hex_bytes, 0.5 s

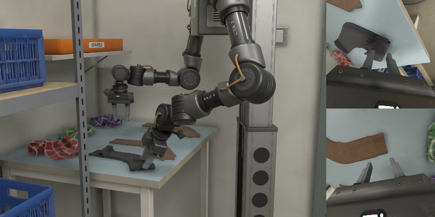R -193 354 1679, 0 100 0, -93 0 38, 50. L -67 420 1266, -42 85 33, 17 43 -89, 34. Base. Camera 1236, 0 18 98, 100 1 0

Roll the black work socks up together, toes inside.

8008008008008008008B180B7E688F800800800B15800800800
